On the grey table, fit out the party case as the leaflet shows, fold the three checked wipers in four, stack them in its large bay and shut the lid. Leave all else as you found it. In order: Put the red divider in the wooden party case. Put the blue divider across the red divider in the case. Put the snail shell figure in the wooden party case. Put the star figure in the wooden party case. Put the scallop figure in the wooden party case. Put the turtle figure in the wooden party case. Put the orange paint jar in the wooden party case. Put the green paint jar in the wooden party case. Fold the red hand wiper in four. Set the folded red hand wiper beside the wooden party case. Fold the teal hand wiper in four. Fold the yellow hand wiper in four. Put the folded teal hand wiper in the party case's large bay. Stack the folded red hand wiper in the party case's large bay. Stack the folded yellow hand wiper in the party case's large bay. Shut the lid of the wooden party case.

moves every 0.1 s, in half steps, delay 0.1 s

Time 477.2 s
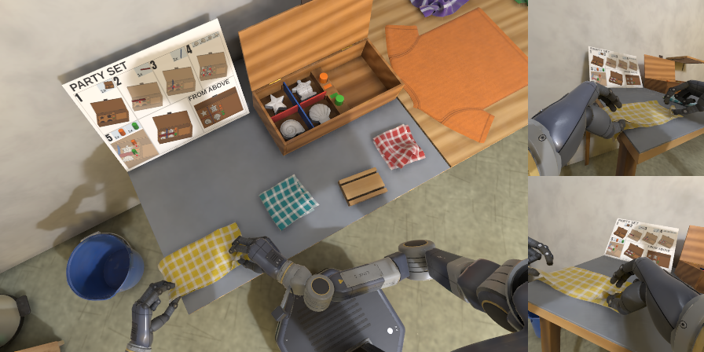C572 R479728269430571511456446572024t515527624i523567625m506567625r490540566l479539560e601726266 L437728244557548566540554426024t515473624i523434625m507434625r490460566l478461559e488717166

hold
R506498494 L504498494i500499500e506504504
R510498486t500499500 L505498488t500501500i500498500m500498500e511508507
R516498478 L506498479e512508505
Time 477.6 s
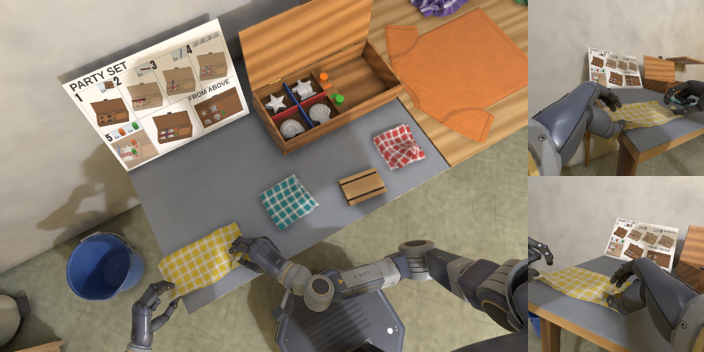C572 R480728268430571511456446572024t515527624i523567625m506567625r490540566l479539560e601726266 L437728244557548567540555427024t515473624i523434625m507434625r490460566l478461559e488718167

R517496476t500498500i500501500m500502500 L507496475t500503500i500497500m500497500e511506501
R519488479499498498500 L504494472499502503500e501498497
R517480486497496497500i500502500m500502500 L500492475497506505500t500504500i500497500m500497500
R515476493497496497500 L495492478496510508500
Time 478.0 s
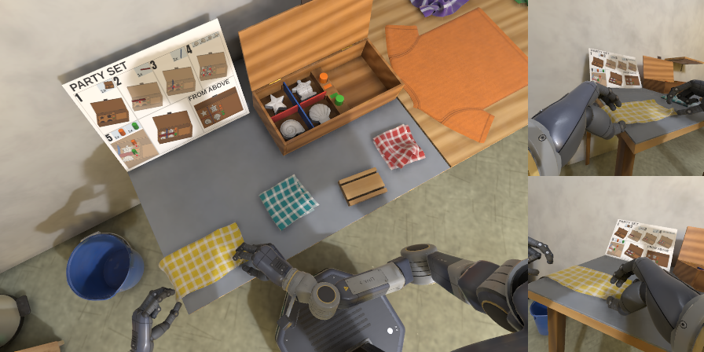C572 R483727264430571510456446572027t514526624i523567625m506568625r490540566l479539560e603727263 L438728239557548566539555426029t515475624i523431625m507431626r490460566l478461559e490719167

R511476496496496495500t501499500 L495492483496512508500t500503500i500498500m500498500
R510480499497496497500 L494492487497508505500
R508486499497496499500 L497494490497506505500
R506492498 L500496494
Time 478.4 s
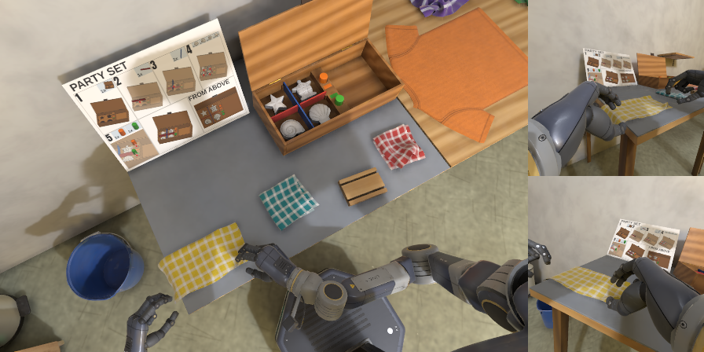C572 R485723263432573506452449572029t515525624i523569625m506569625r490540566l479539560e603727264 L436727235559553561531555423035t515478624i524428625m507428626r490460566l478461559e486716166

hold
hold
hold
R507492510499498496500 L499500503501504504500t500501500i500499500m500498500
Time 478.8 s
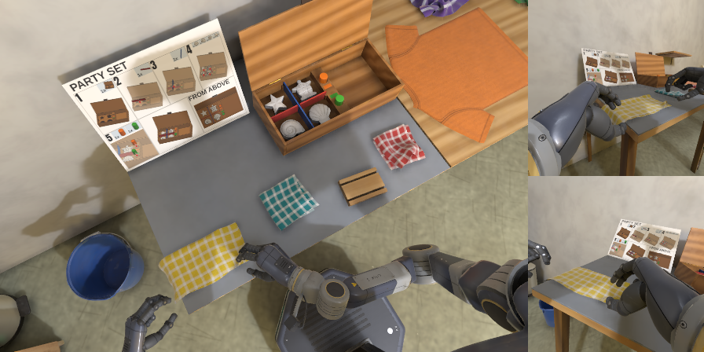C572 R486722262432574505451450572029t515525624i523569625m506569625r490540566l479539560e603727264 L436727234559554560529555422036t515479624i524428625m507428626r490460566l478461559e485715165

R513482521498494494500 L495500504502508508500t500503500i500496500m500496500
R518474536497488490500e506494525 L491498505502512512500
R523468545496484489500e506490540 L489500506503514516500t501504500i500496500m500497500
R526464548498482486500e504484547 L487500504504514520500t501503500i500497500m500497500
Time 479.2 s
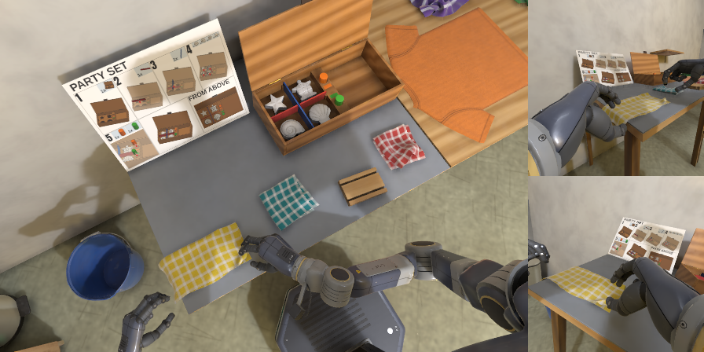C572 R488718268437577500444454569029t515525624i523569625m506569625r490540566l479539560e604727266 L434727235559557557520558421042t514481624i524424625m507424626r490460566l478461559e481713166

R526464548498482486500e501478554 L487500504504514520500t500504500i500497500m500497500
R525466546496484487500 L487500504502516518500t500504500i500497500m500497499
R525466546496484487500 L487502506502516518500t500504500i500497500m500497499
R527470546498480486500 L489500506504516520500t500504500i500496500m500496500
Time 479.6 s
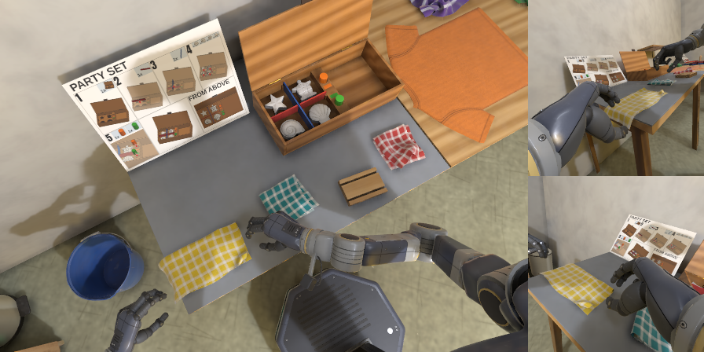C572 R494711278446583490431462562029t515525624i523569625m506569625r490540566l479539560e605723277 L431728236557564551502561421050t515486624i524421625m507421625r490460566l478461559e473708168

R528474548498478488500 L490500507504516520500t500503500m500496500
R530478547499478490500 L492502509504516518500t500504500i500496500m500496500
R530480547499478492500 L495504510504516518500
R530482547499476492500 L495504512503514516500t500504500i500497500m499497500
